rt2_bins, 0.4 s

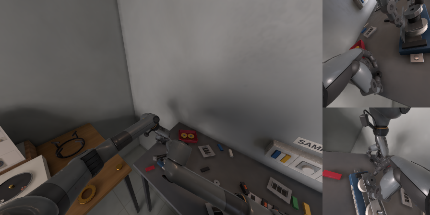R 489 30 86, 2 -1 -100, 98 21 2, 27, tips 18 15 123, 26 74 126, 6 43 74, -13 40 66. L 629 85 11, 0 0 -100, -13 99 0, 14, tips 17 -25 107, 26 -67 109, 6 -44 75, -13 -40 67. Base. Camera 137 17 620, 83 15 -54, 18 -98 0

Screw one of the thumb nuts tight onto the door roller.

0 128 128 128 128 128 128 197 127 137 128 128 127 128 128 128 128 128 128 128 128 128 128 128 128 128 218 128 128 128 128 128 128 128 128 128 128 128 128 128 128 128
